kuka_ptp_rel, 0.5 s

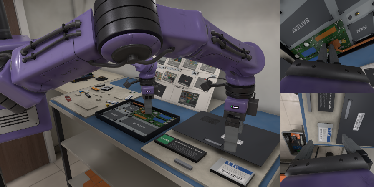R joints 130 50 30 80 97 83 -132, 555 -407 116, 0 0 -100, 87 50 0, 94. L joints 96 13 70 77 -55 -88 62, 539 27 34, 0 -1 -100, 43 90 0, 11. Torso joints 699. Base. Camera 94 -742 445, 44 83 -35, 87 -48 -4

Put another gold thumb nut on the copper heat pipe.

R: PTP_REL {A1 0.11, A2 0.00, A3 -0.02, A4 -0.02, A5 0.00, A6 0.13, A7 -0.09}
L: PTP_REL {A1 -4.64, A2 1.13, A3 6.54, A4 -1.09, A5 -3.51, A6 -5.58, A7 -38.96}
L: GRIP(0.3)
SET_torso({t1 -1.0})
